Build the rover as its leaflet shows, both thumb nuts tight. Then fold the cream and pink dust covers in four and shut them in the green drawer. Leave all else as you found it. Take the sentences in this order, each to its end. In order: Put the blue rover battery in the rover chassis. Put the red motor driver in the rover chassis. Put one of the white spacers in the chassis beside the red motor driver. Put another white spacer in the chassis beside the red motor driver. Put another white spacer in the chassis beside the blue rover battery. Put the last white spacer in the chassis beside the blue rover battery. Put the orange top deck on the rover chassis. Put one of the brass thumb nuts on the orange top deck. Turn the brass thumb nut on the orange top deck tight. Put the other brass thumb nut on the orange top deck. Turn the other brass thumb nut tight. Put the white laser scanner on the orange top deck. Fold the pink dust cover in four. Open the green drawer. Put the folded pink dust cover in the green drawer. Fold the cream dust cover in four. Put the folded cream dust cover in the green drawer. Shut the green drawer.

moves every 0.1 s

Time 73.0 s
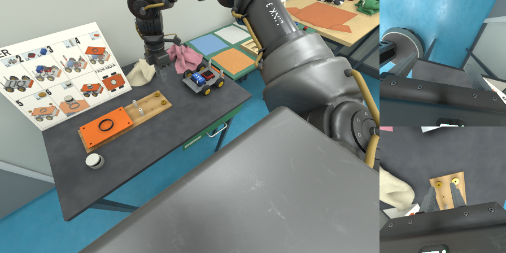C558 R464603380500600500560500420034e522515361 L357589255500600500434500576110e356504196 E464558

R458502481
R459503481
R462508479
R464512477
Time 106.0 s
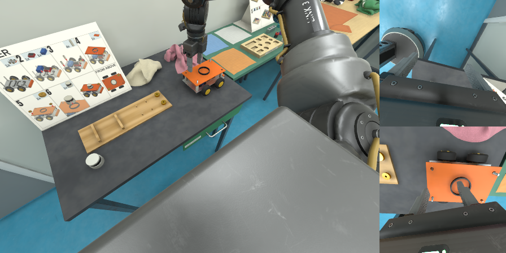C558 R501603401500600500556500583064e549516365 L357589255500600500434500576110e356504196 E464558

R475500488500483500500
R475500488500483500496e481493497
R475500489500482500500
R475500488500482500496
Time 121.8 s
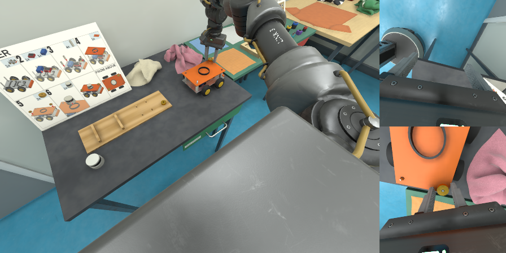C558 R524612428500600500409500542036e538536369 L357589255500600500434500576110e355504196 E464558

R499494500500475500500
R500497500500459500500e507488499
R500499500500449500500
R501500499500444500500
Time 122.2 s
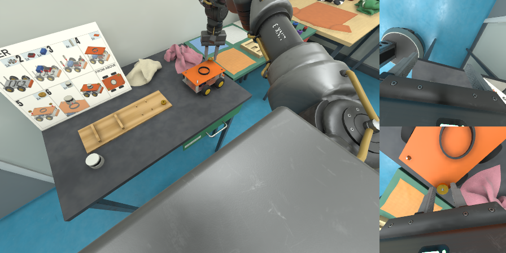C558 R524611428500600500400500494036e540532368 L357589255500600500434500576110e356504196 E464558

R501500500500444500500
R500500500500445500500
R499500500500444500500e503498500
R500500500500444500500
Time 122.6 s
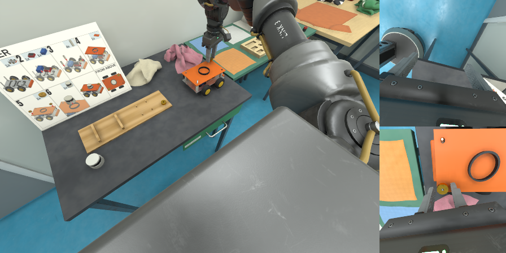C558 R524611428500600500436500423036e542529368 L357589255500600500434500576110e356504196 E464558

R501500500500445500500e500501500
R500499500500444500500e499501500
R500500500500444500500
R500500500500443500500e500500500
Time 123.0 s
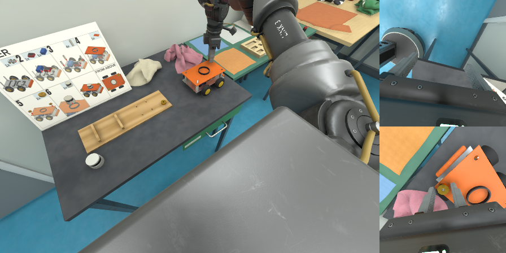C558 R524611428500600500519500402036e542528368 L357589255500600500434500576110e356504196 E464558

R500500500500443500500e499501500
R500500500500444500500e499500500
R500500500500445500500e500499500
R500499500500444500500e500500500
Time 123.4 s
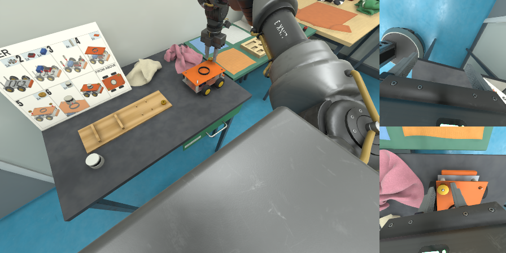C558 R524611428500600500584500446036e541529368 L357589255500600500434500576110e356504196 E464558

R501500500500443500500e501500500
R500500500500444500500e501500500
R500500500500445500500e500500500
R500500500500445500500e499501500
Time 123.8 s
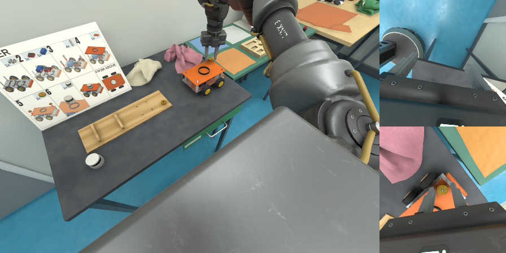C558 R524610428500600500597500523036e542528368 L357589255500600500434500576110e356504196 E464558

R500500500500444500500e500500500
R500500499500444500500e501500500
R500499500500444500500e500500500
R500499500500444500500e499500500
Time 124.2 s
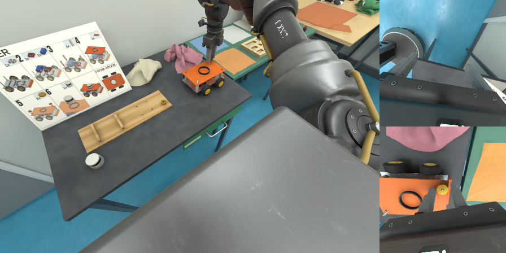C558 R524610428500600500551500586036e542528368 L357589255500600500434500576110e356504196 E464558

R500500500500444500500e500500500
R500500500500443500500e500500500
R501500500500444500500
R500500500500444500500e501494499
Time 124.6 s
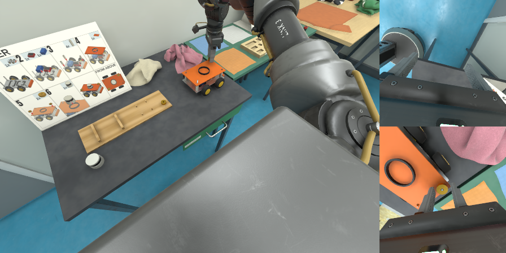C558 R524610428500600500474500596036e542528368 L357589255500600500434500576110e356504196 E464558

R500500499499456500500
R500500500500477500500
hold
hold
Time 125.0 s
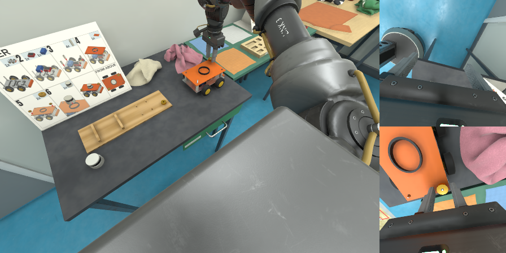C558 R524610428500600500446500584036e542526368 L357589255500600500434500576110e356504196 E464558

R500499500500501500464
hold
hold
hold
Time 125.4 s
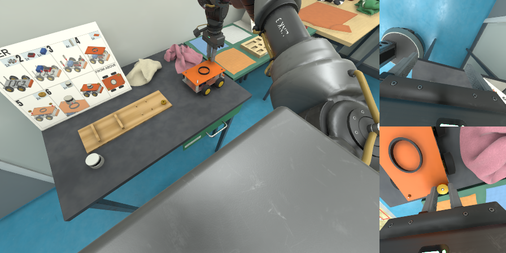C558 R524610428500600500446500584025e542526368 L357589255500600500434500576110e356504196 E464558

R500500500
hold
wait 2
R500501500500507500500
R500502500500517500500
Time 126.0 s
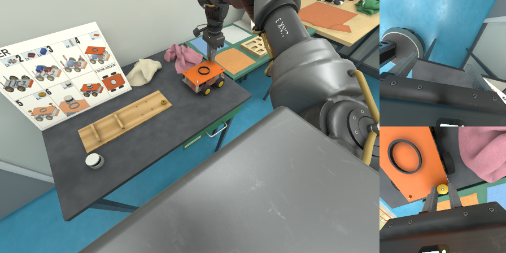C558 R524610428500600500452500588025e542526368 L357589255500600500434500576110e356504196 E464558

R500502500500534500500
R500502500500548500500
R500502500500555500500
R500502500500556500500
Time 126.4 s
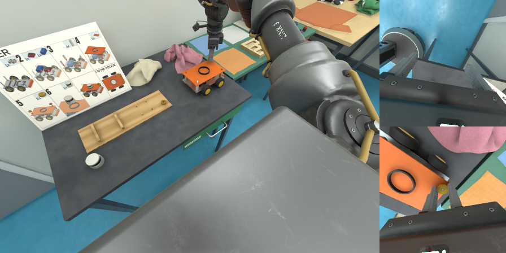C558 R524610428500600500507500600025e541530368 L357589255500600500434500576110e356504196 E464558

R500502500500556500500
R500502500500556500500e500504501
R500502501501556500500
R500502501501557500500e502501500
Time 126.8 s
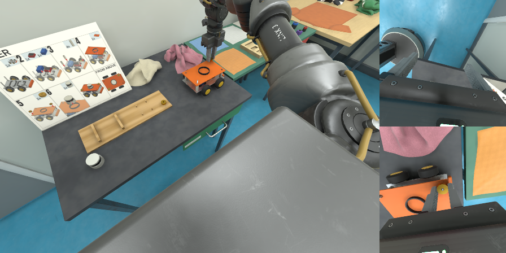C558 R524611428500600500582500557025e540533369 L357589255500600500434500576110e355504196 E464558

R500502501500557500500e500500500
R500502501500557500500
R500502501500557500500e500500500
R500501501500556500500e502500501
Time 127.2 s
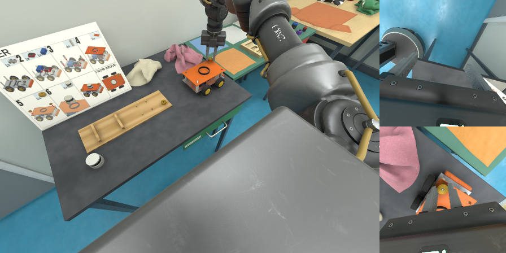C558 R524611428500600500598500480025e540533369 L357589255500600500434500576110e356504196 E464558

R501501501500556500500e501500500
R501501501500556500500e500501500
R501501501500556500500e501500500
R501501501500556500500e500501500
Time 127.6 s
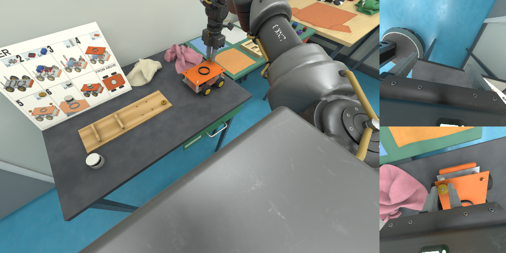C558 R524611428499600500553500415025e540533369 L357589255500600500434500576110e356504196 E464558

R501501501500556499500e501500501
R501501501500556499500e500498500
R501501500500556500500
R501501500500556500500e500502500
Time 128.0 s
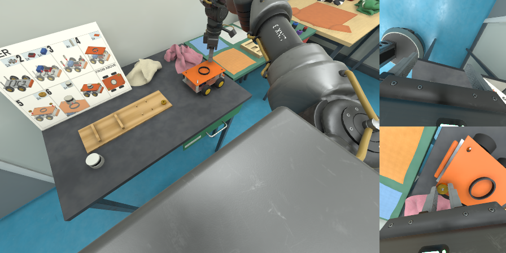C558 R524611428500600500476500403025e540533369 L357589255500600500434500576110e356504196 E464558

R501501500500556500500e500501500
R501501500500556500500e499499499
R501501500500557500500e500501500
R501501500500556500500e501501500
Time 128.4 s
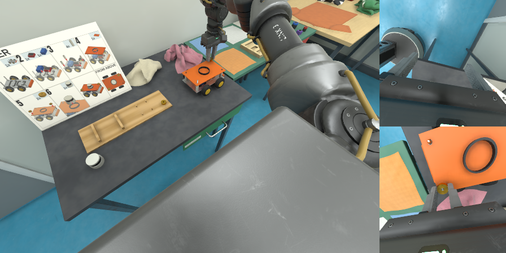C558 R524610428500600501413500450025e540533369 L357589255500600500434500576110e356504196 E464558

R501501500500556500500e500501500
R501501500500556500500e499498499
R501501500500557500500
R500501500500552500500e495506500
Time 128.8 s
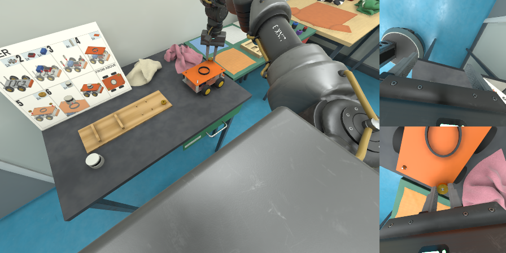C558 R524611428500600501404500527025e540533369 L357589255500600500434500576110e356504196 E464558

R500501500500533500500
R500501500500513500500
hold
hold
R500501500500499500512
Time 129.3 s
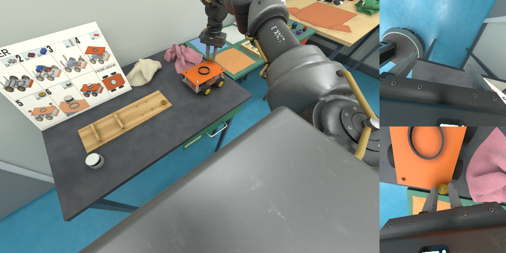C558 R524610428500600500411500546025e539534369 L357589255500600500434500576110e356504196 E464558

hold
hold
hold
R500500500500499500500
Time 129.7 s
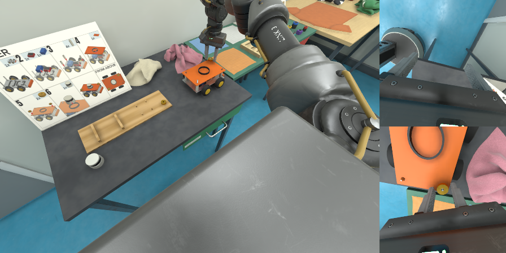C558 R524611428500600500411500546037e539534369 L357589255500600500434500576110e356504196 E464558

R500499499500492500500
R500499500500482500500
R500499500500467500500
R500499500500453500500e505490499
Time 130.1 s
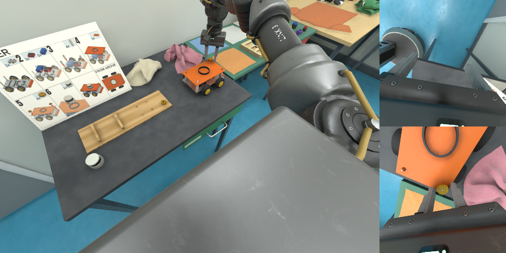C558 R524611428500600501401500513037e540533369 L357589255500600500434500576110e356504196 E464558

R500499500500445500500
R500499500500444500500
R500500499499444500500
R500500500500445500500e499495499
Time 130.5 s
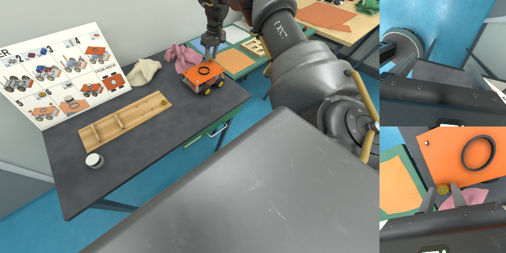C558 R524611428500600500422500438037e541529368 L357589255500600500434500576110e355504196 E464558

R500500500500444500500e501499500
R501500500500445500500e500500500
R501500500500444500500e500500500
R500500500500444500500e500501500
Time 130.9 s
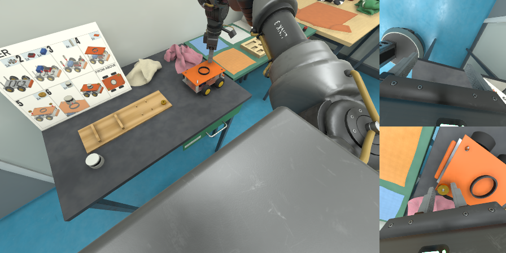C558 R524611428500600500490500401037e541529368 L357589255500600500434500576110e355504196 E464558

R499500500500444500500e500500500
R500500500500444500500e500500500
R500499500500444500500e500500500
R500500500500444500500e500500500
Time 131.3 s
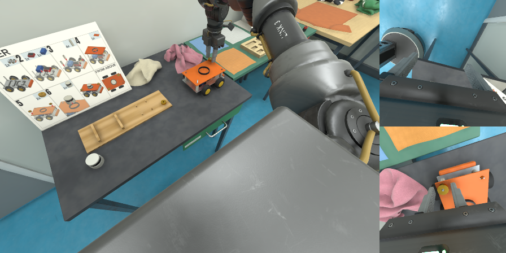C558 R524611428500600500565500424037e541529368 L357589255500600500434500576110e356504196 E464558

R500500500500444500500e499500500
R500500500500445500500e501499500
R500500500500444500500e501500500
R500500500500444500500e500500500
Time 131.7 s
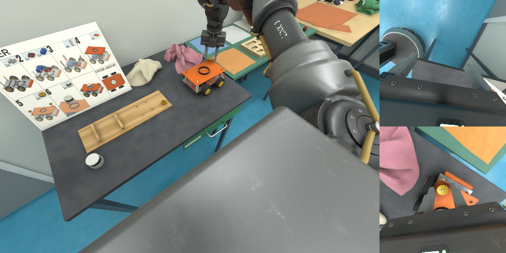C558 R524611428500600500600500493037e541529368 L357589255500600500434500576110e356504196 E464558

R500499500500444500500e499500500
R500499500500444500500e501500500
R500500500500444500500e500500500
R501500500500444500500e500501500
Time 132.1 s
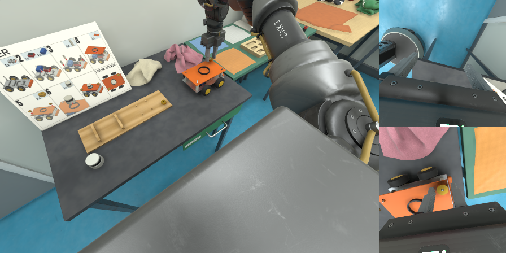C558 R524611428500600500574500567037e541529368 L357589255500600500434500576110e356504196 E464558

R500500500500444500500e501499500
R500500499500445500500e501500500
R500499499500443500500e500500500
R501500500500444500500
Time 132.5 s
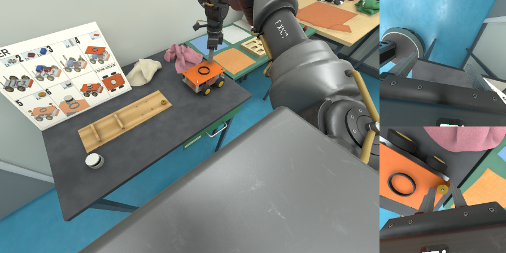C558 R524610428500600500503500600037e542529368 L357589255500600500434500576110e356504196 E464558

R500500500500444500500e500495499
R500500500500447500500
R500500500500466500500
R500499500499487500500
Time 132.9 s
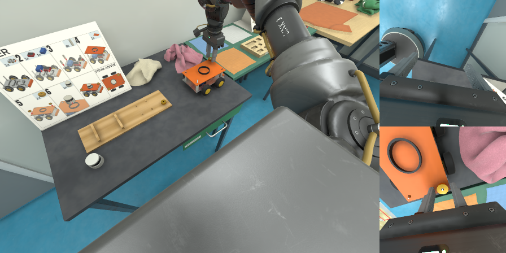C558 R524610428500600500446500584037e542526368 L357588255500600500434500576110e356504196 E464558

hold
R500501500500500500464
hold
hold
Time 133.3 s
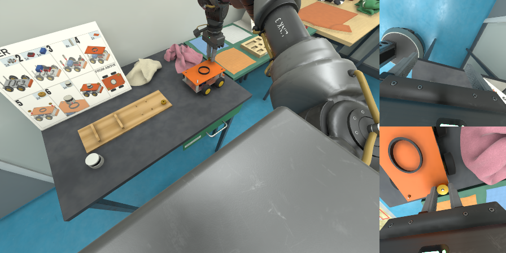C558 R524610428500600500446500584025e542526368 L357588255500600500434500576110e356504196 E464558

hold
hold
hold
R500500500500508500500
R500500500500518500500
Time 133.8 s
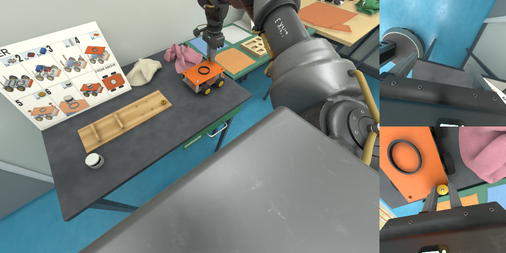C558 R524610428500600500449500586025e542526368 L357588255500600500434500576110e356504196 E464558

R500501500500534500500
R500501500500547500500
R500501500500555500500
R500501500501556500500
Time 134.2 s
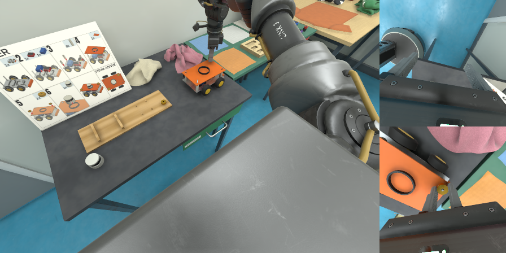C558 R524611428500600500517500598025e541530368 L357588255500600500434500576110e356504196 E464558

R500501500501555500500
R500501500500556500500e498505501
R500500500500557500500
R500500501500556500500e499502501
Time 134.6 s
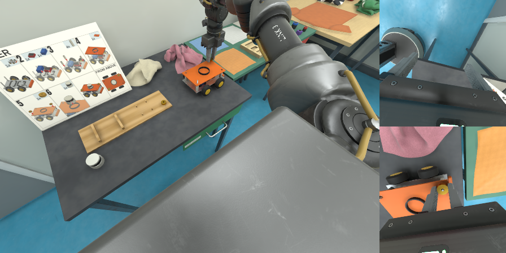C558 R524611428500600500583500556025e540533369 L357589255500600500434500576110e356504196 E464558

R500500501500556500500e499500500
R500500501500556500500e500498500
R501500501500555500500e501498500
R501500501500555500500
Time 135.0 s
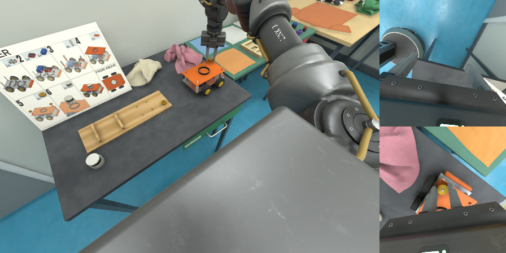C558 R524611428500600500598500480025e540533369 L357589255500600500434500576110e356504196 E464558

R501500501500556500500e499501500
R501500501500557500500e501499500
R501500501500556500500e501499500
R501500501500556499500e500500501
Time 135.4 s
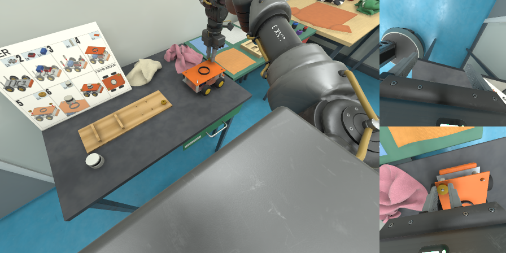C558 R524611428500600500554500416025e540533369 L357589255500600500434500576110e356504196 E464558

R501500501500556499500e500500501
R501500500500557499500e499500500
R501500500500556500500e499500499
R501500500500556500500e500501500
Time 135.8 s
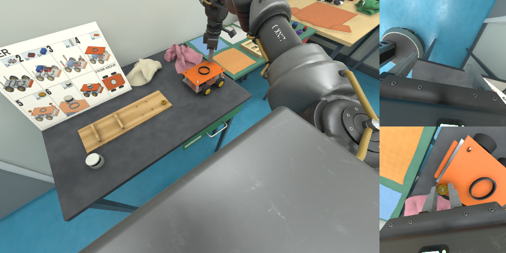C558 R524611428500600500476500403025e540533369 L357589255500600500434500576110e356504196 E464558

R501500500500556500500e500500500
R501500500500556500500e502498500
R501500500500556500500
R501500500500556500500e500501500
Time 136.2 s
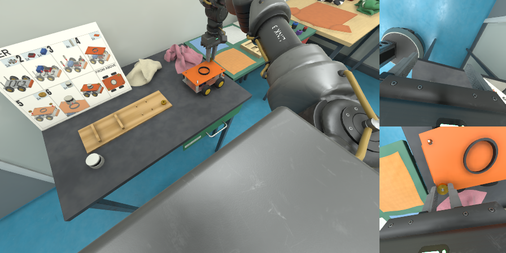C558 R524611428500600500414500449025e540533369 L357589255500600500434500576110e356504196 E464558

R501500500500557500500e500498499
R501500500500556500500
R501500500500556500500e497505500
R500500500500552500500
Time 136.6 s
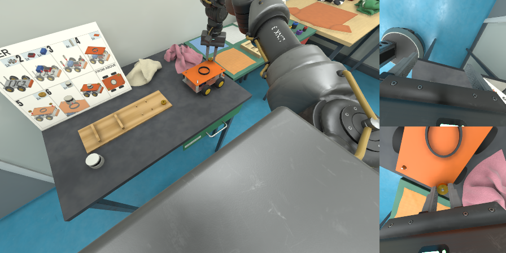C558 R524611428500600500404500527025e540534369 L357589255500600500434500576110e356504196 E464558

R500500500500534500500
R500500500500514500500
hold
hold
R500500500500499500511
